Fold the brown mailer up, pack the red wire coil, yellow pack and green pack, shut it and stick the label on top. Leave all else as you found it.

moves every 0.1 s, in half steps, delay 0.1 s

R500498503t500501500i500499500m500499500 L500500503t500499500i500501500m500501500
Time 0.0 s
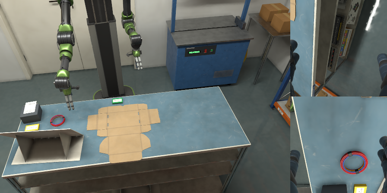C544 R364778535500600500524500403126t500425646i512574647m488574647e362692599 L481778628511588453479548585126t500575645i512426647m488426647e458724723

R496496493493506498500t500509500i500491500m500491500 L492494483497492503500t500491500i500509500m500509500
R491492476482516495500t500512500i500488500m500488500 L478486454494480508500t500488500i500512500m500512500
R485488461470526492500t500511500i500489500m500489500 L466478427491468511500t500489500i500511500m500511500
R483488453465532489500t500510499i500490499m500490499 L461474413490460513500t500489500i500511500m500511500
R481488452465536489500t500511500i500490500m500490500 L458474410488458514500t500489500i500511500m500511500
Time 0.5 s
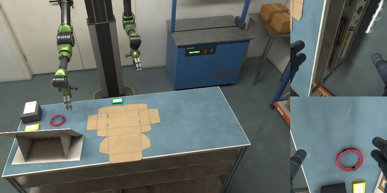C544 R362777530502599490515490402107t500437646i512561647m488561647e360695601 L478776621514587452468549581108t500563646i512438647m488438647e460725719

R481488454468538489500t500505500i500497500m500497500 L457474409488458514500t500491501i500507501m500507501
R478486460475540488500t500517501i500487501m500487501 L457474409487460515500t500498500i500502500m500502500
R477482467482542487500t500503500i500497500m500497500 L457472409487460515500t500495500i500504500m500504500
R475482477492546486500t500515500i500488500m500488500 L457474409487460515500t500483500i500514500m500514500
R475480485499546484500t500495499i500503499m500503499 L458474407488458517500t500497500i500502500m500502500
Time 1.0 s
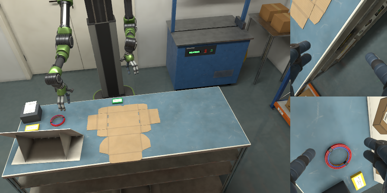C544 R358775521504596471486472405081t500451646i512549647m488549647e356700605 L469771601520584450441551563088t500553646i512448647m488448647e464728705

R472474488503548483500 L458474407487458515500t500487499i500510500m500510500
R472470488503548483500 L458472407487458515500t500509499i500494499m500494499
R469464485500548486500 L458472410488460514500
R471458481496548487500i500501500m500501500 L458472410488460514500
R469456480490548487500 L458472410487460515500
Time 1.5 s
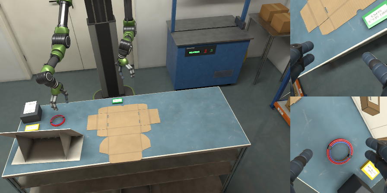C544 R352770517504595470453476415087t500447645i512552646m488552646e351699604 L461766582527583451421548538083t500551646i512450647m488450647e464727690

R471458478489548486500 L458472407487458515500
R472460480488546487500 L458472407487458515500
R474462478486546488500 L458472407487458515500
R475462477485546490500 L458472407487460515500
R475464477485548490500 L460472409487460515500
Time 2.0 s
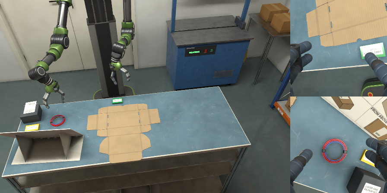C544 R346762512501592462426475438088t500447645i512552647m488552647e347702608 L452760563533582453410542509087t500553645i512449646m488449646e461725674

R475466477485548490500 L458472410488460514500
R476468475485548490500 L458472410488458514500
R477470473485546490500 L458472407487458515500
R475472471485546490500 L458472407487460515500
R477470470483546491500 L460472409487460515500
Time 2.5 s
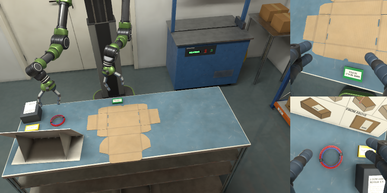C544 R341756506493588454408476469088t500447645i512552647m488552647e345705612 L443755544538582457408532479087t500553645i512449646m488449646e456718657

R477472470483548491500 L460472409488460514500
R478470471483548491500 L460470409486458514500
R478472471483548491500 L460470409486460514500
R482476478486538491500 L468476429488468511500
R490484487 L480484456
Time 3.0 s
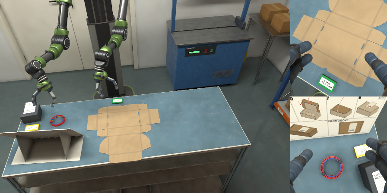C544 R335750499482584448402481504088t500447645i512552647m488552647e345707614 L435750524542582462416520451087t500553645i512448646m488448646e449706640

R496490496
L500496500499498501500
hold
hold
hold
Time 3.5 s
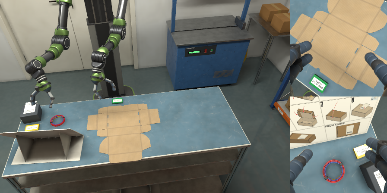C544 R334749498480583447402483510088t500447645i512552647m488552647e345707614 L433749521543583463418518445087t500553645i512448646m488448646e447701635

hold
hold
R501496504 L503498503
R503494506 L504496504
hold
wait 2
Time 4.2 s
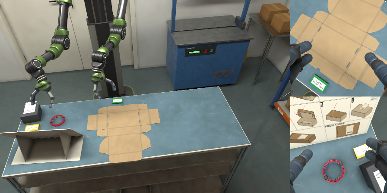C544 R334748498480583447402483510088t500447645i512552647m488552647e345707614 L433749521542583463418518445087t500553645i512448646m488448646e447701635

hold
B501502500
R503498503 B504509498
B509518496
B514527494
B518536493
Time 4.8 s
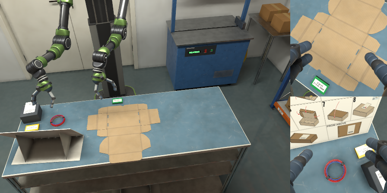C544 R337749498480583447402484511088t500447645i512552647m488552647e349707614 L436748520543582462418518446087t500553645i512448646m488448646e450702634

B522544492
B525551491
B528556489
B530560488
B532562487
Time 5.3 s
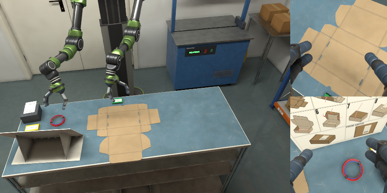C544 R358749493478583448402483514088t500447645i512552647m488552647e371707610 L458749512541583461416518449087t500553645i512448646m488448646e473702627

B533564488
B533565487
B532564488
B530561488
B529557489
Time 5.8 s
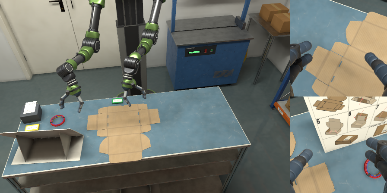C544 R385749487476583449403483519088t500447645i512552647m488552647e402707603 L485749501539583459414518453087t500553645i512448646m488448646e505701615

B526552490
B523545491
B519538492
B515530494
B511522496
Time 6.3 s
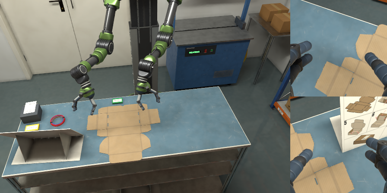C544 R404748482474583450404483522088t500447645i512552647m488552647e426707596 L504749492538583458412517456087t500553645i512448646m488448646e529702605

B506512498
hold
hold
L496498504
hold
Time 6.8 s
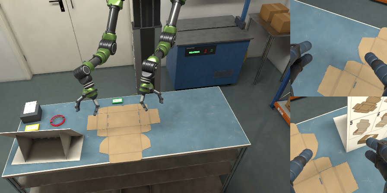C544 R407748481474583450404483522088t500447645i512552647m488552647e432707595 L508748491538582458412518456087t500553645i512448646m488448646e535702603

hold
hold
hold
hold
hold
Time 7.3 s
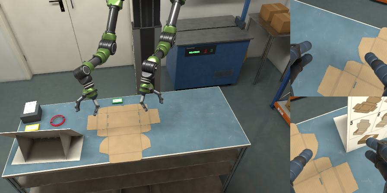C544 R407749480474583450404483522088t500447645i512552647m488552647e432707595 L508749491538583458412518456087t500553645i512448646m488448646e535702603

hold
R503504503e500502494 L503504503e500502494
R504514502e500514494 L504516502e500512494
R504530502e500530494 L504532502e500530494
R503546503e499544496 L503548503e499542496
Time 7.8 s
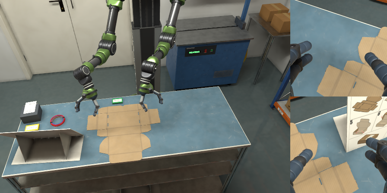C544 R407750481474583450404483522088t500447645i512552647m488552647e432708595 L508750491538583458412518456087t500553645i512448646m488448646e535702603

R501560501e499550496 L503562503e499550496
R500564503e500552497 L500564503e499552496
R500560503e499552496 L501560504e499552496
R503554503e499552496 L501554504e499550496
R503552503e499552496 L503552503e499550496
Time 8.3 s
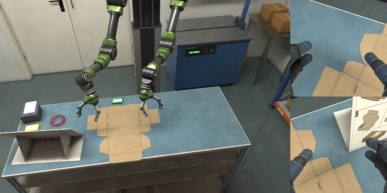C544 R407762481474583450404483522088t500447645i512552647m488552647e432718595 L508762491538582458412518456087t500553645i512448646m488448646e535712603

R503552503e499552496 L503552503e499550496
R503552503e499552496 L503552503e499550496
R503552503e499552496 L503554503e499550496
R503550503e499552496 L503552503e499550496
R503552503e499552496 L503554503e499550496
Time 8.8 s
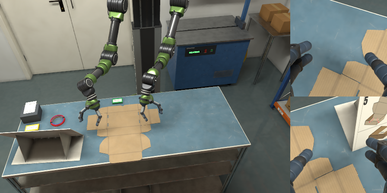C544 R407774481474583450404483522088t500447645i512552647m488552647e432729595 L508774491538583458412518456087t500553645i512448646m488448646e535724603

R500552503e499552496 L501552501e499550496
R500548503e499552496 L501550501e499550496
R500540503e499552496 L500540503e499552496
R501526501e499538496 L501526504e499538496
hold
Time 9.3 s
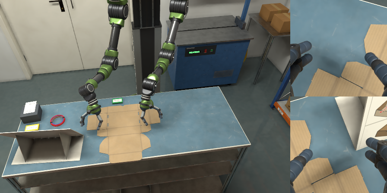C544 R407784481474583450404483522088t500447645i512552647m488552647e432741595 L508784491538583458412518456087t500553645i512448646m488448646e535735603

hold
R503498503
hold
L501500501
hold
R501500501 L503502500
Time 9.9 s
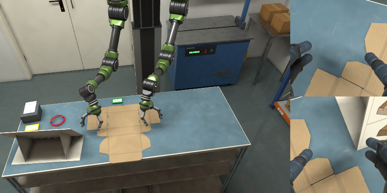C544 R407785481474583450404483522088t500447645i512552647m488552647e432743595 L508785491538583458412518456087t500553645i512448646m488448646e535738603

R504516499 L504516499
R507536496 L507536496
R509552492 L509552495500498500500
R510558490 L510558493
R509558489499498501500 L509558492499498501500
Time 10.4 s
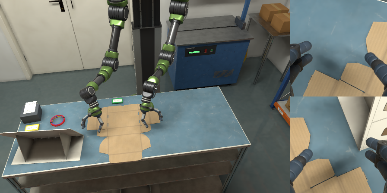C544 R407790480474583450404483522088t500447645i512552647m488552647e432743594 L508790490538583458412518456087t500553645i512448646m488448646e535737602

R510556490 L509556492
R509544495 L506544497
R507530499 L503530500
R504518502500500500500 L501518501
R503512503 L500514503
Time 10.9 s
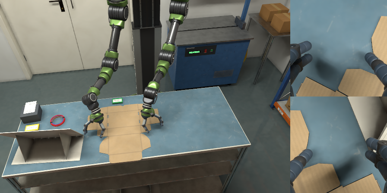C544 R409800477474582450404483522088t500447645i512552647m488552647e432742592 L509800488538583458413517455087t500553645i512448646m488448646e535734599

R503512503 L501512504500500500500
R503512503 L501512504
R503512503 L501512504
R503510503 L500512503
R503506503
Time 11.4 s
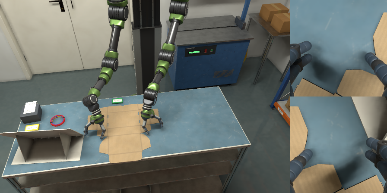C544 R409804478474583450404483522088t500447645i512552647m488552647e432741591 L509803488538583458413517455087t500553645i512448646m488448646e535733598

hold
hold
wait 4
L503496506
hold
hold
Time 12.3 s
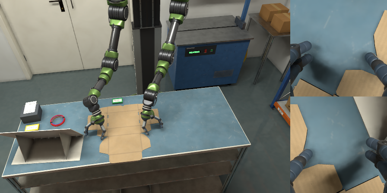C544 R409805478474583450404483522088t500447645i512552647m488552647e432741591 L509805488538583458413517455087t500553645i512448646m488448646e534733598

hold
hold
R501502504 L501502501
R501506504 L503506503
hold
hold
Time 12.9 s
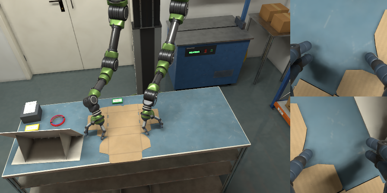C544 R409805478474582450404483522088t500447645i512552647m488552647e432741591 L509805489538583458412517455087t500553645i512448646m488448646e534733598

hold
R507502507501500501500 L494500506
R514502512 L487500510
R521500516503500500500t500499500 L481500512
R522500517 L478500515
R524500519503500500500 L478498515503500500500
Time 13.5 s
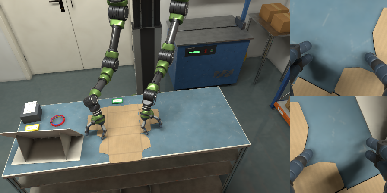C544 R410805479474583450404483522087t500448645i512552647m488552647e433742593 L508805489538582458412517455087t500553645i512448646m488448646e534733598

R524500519 L481498512
R528500515t500498500 L498498513
R534500512501500501500 L518500510
R544500511 L538500511t500501500
R552500508 L551500510
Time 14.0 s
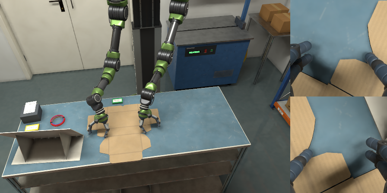C544 R415805481474583451404483522087t500447645i512552647m488552647e435745596 L505805491538583459412517455088t500553645i512448646m488448646e533734600

R559500510 L559500510
R563500511 L563500508
R570502513 L568500510t500499500
R573502513t500497500 L573500510
R580502514 L579500513
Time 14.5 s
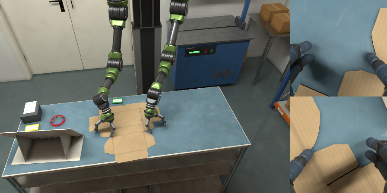C544 R426805483474583451404483522087t500448646i512552647m488552647e440748599 L516805493537583459412517455089t500554645i512448646m488448646e539740604

R583502514 L583500512
R589504517 L589500512
R592504518 L590500510t500499500
R594504520t500496499 L595500509
R596504525503500500500 L597500509t500499501
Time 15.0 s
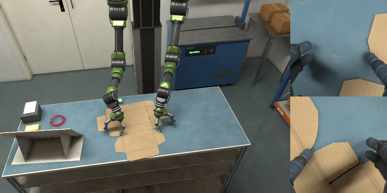C544 R442805485474583451404483522087t500448646i512552647m488552647e447751603 L532805495537583459412517455088t500553645i512448646m488448646e547746610

R597502529504500502500 L599500508499500499500
R598502533 L599500505
R600502540504500502500t500497500 L598500501
R598502547506500500500 L595500498
R591504557507500499500 L589500492
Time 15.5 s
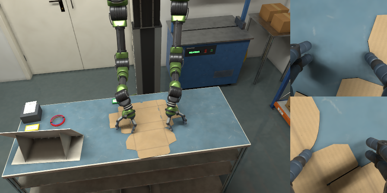C544 R462805490474584452404483522088t500446645i512552647m488552647e453754607 L552805496537583458412517455087t500553646i512448646m488448646e555749613

R585504565510500499500 L579500488
R576504577510500499500 L564500483
R569504584513500499500 L550500480t500500499
R560504592513500499500t500498500 L532500478
R555504595513502499500 L517500478
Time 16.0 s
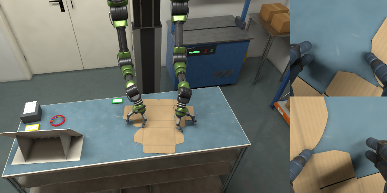C544 R478805503475587457404483522089t500446645i512552647m488552647e458757616 L567805493537583458412517455087t500552646i512448646m488448646e561748610

R549504594513502499500 L503500480t500501500
R546504594514502500500 L490498481
R545504593516502499500 L481498485
R543504591516502499500t500499500 L472500488t500502500
R543504589513502499500 L466500491
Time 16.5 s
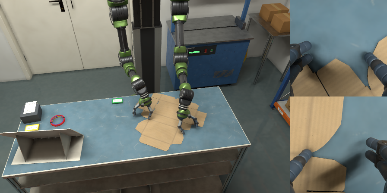C544 R489805521476590464404483522089t500446645i512552647m488552647e458761627 L568805488538583458412517455086t500552645i512448646m488448646e561744606

R543504586513500499500 L462500495
R545504582511500500500 L458500499t500503500
R545504579511500500500 L453500503
R545504573511502500500 L452500507
R544504569511502500500 L450500512
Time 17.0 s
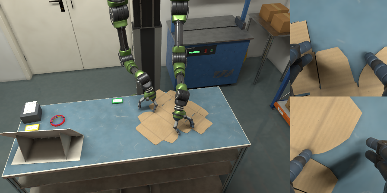C544 R498805537477593471404483522089t500446645i512552647m488552647e458763635 L561805487538583458412517455087t500553646i512448646m488448646e558743604

R543504562t500499501 L450500515
R541504557508500500500 L450500517t500502500
R539504552508500500500 L453500517
R537504547508500500500 L456500520
R534506542 L460500519
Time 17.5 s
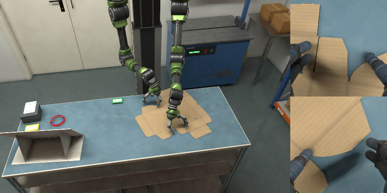C544 R506805549478595476404483522088t500447646i512552647m488552647e457763639 L551805490538583458412517455088t500554646i512448646m488448646e554745606

R529506536506500500500t500498499 L466500519
R521504524 L476500515
R510504516504500502500 L486498508
R501494510 L494492500t500500499
R494484511 L496480493
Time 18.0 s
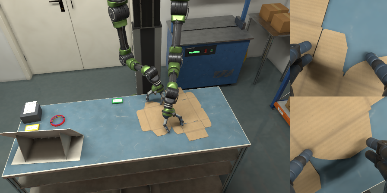C544 R512805555479595479404484522088t500447646i512552647m488552647e457763640 L544805493538583458412517455088t500554646i512448646m488448646e552747609

R491462514 L495458486
R484442512503500500500t500501500 L497438489t500499500
R462440484499500501500 L521440519501498501500
R437452452496500501500 L553450555506498503500t500499501
R418464423491498503500 L579464582510498504500
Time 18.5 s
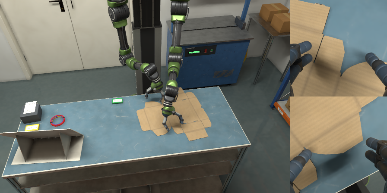C544 R509798557479596480404483522089t500446645i512552647m488552647e457763641 L544797491538583458412517455088t500554645i512448646m488448646e551746608

R411470413491498503500 L590468591510498504500
R410470409490498504500 L593470594510498504500
R410470409490498504500 L590470597510498504500
R414472405489498503500 L586470601511498506500
R421474401487498504500 L576472608513496505500
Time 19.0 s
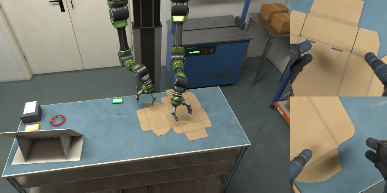C544 R492791540477594474404483521088t500446645i512552647m488552647e457762634 L561791508535586464412517455087t500553646i512448646m488448646e559755622

R436478393487498504500 L558478613514496506500
R454482389484498504500 L539482618514496506500
R485490387484498504500 L505492618515496507500
R519498390484498504500 L469500613515496507500
R555508398484498504500 L437510605515496507500
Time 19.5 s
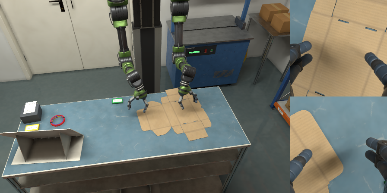C544 R480787518476591466404482521088t500447645i512552647m488552647e457759621 L571787531532591472412517455087t500553646i512448646m488448646e562760636

R580514407486496503500 L416516594514498506500
R598520417486496503500 L401520584513498505500
R608522427487498501500 L392522576511498506500
R615524435487498501500 L388522568511498506500
R617524437487498501500 L387524567511498506500
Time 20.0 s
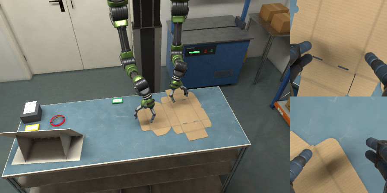C544 R494790498474587458404482521088t500447645i512552647m488552647e465752606 L555790550529594481413517455087t500553646i512448646m488448646e559763650

R617526437487496501500 L387524567510498504500
R610524442487496501500 L394524563508498506500
R581516461492498500500 L423516546
R546508481 L458508526504500504500
hold
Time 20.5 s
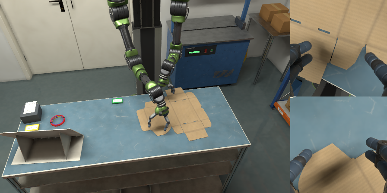C544 R516795485473583451404482522088t500447645i512552647m488552647e477741594 L534795562526596487413517454087t500553646i512448646m488448646e558764657

L496500504
hold
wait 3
L497500500
hold
hold
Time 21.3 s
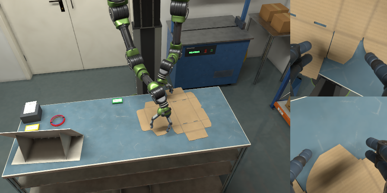C544 R518796484474583450404483522088t500447645i512552647m488552647e478740593 L532795564525596488412517455087t500553646i512448646m488448646e558764657

hold
hold
R510506513 L497512511
R519516523 L495524521503498500500
R528524532500498500500 L494536531
R529524533 L495538532504496502500
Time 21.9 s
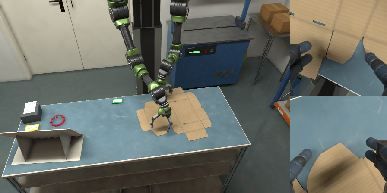C544 R519797485474583450404483522088t500447645i512552647m488552647e479740594 L531797564525596489413517455087t500553646i512448646m488448646e558764658

R528526535 L497532525
R526524533 L500524514
R521522527 L500516503
R511518517 L500514500
R504514510 L501512499
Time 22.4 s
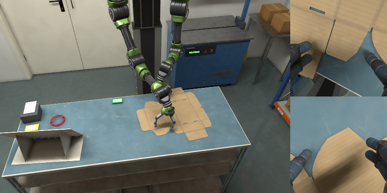C544 R525802491474583450404482521088t500447645i512552647m488552647e480742598 L531803569524597491413517453087t500553646i512448646m488448646e560764662

R500512506 L501512499
R500512506 L506508494497500500500
R500510506 L509506492
R503506511 L512502489
R502502517501500499500 L514502486499502499500
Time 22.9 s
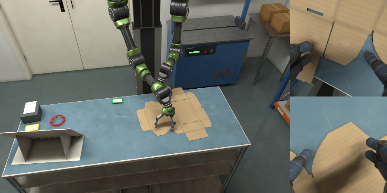C544 R526805493474583450404482521088t500447645i512552647m488552647e480742598 L531805567524597490413517453087t500553646i512448646m488448646e560764662

R504500521 L516502485497502497500
R504500524503500500500 L516502485
R505500526503500500500 L517502489
R504500524503500500500 L518502496
R500500517503500500500 L521502502
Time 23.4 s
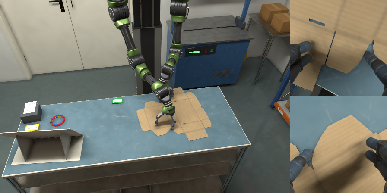C544 R527805496475583451404483521088t500447645i512552647m488552647e480745601 L534805564524596488413516454088t500553646i512448646m488448646e559764661

R491500508 L527502508
R484500504 L531502512
R476500504 L536502518
R470500506503500500500 L541502522501498499500t500498500
R466500511t500501501 L545502524504498499500
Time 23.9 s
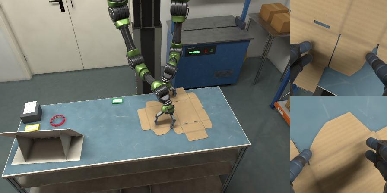C544 R525805498475584452404483520089t500446645i512552647m488552647e478746603 L540805565524596488413516454089t500554645i512448646m488448646e560764663

R461500518 L548502526
R457500525504502502500t500502501 L550502529504500499500t500498500
R453500534506502500500t500502500 L552502531t500498500
R451500541508502500500 L552502534504500499500
R451500550508502500500t500502500 L550500532t500498500
